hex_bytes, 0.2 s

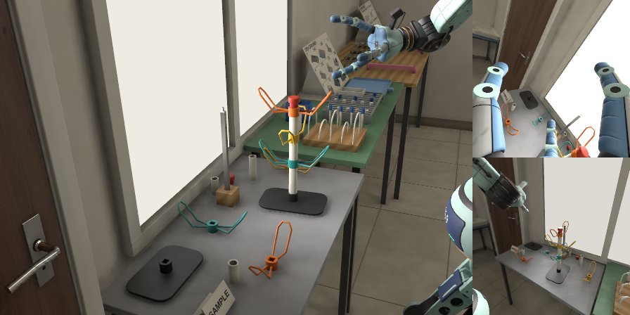R 255 271 1167, -95 7 -31, -31 1 95, 142, tips 0 -82 147, 71 41 147, -71 41 147. Base. Camera 830, -2 43 90, 100 4 0

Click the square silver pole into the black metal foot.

800800800800800800000800800800800800800800800800800800800
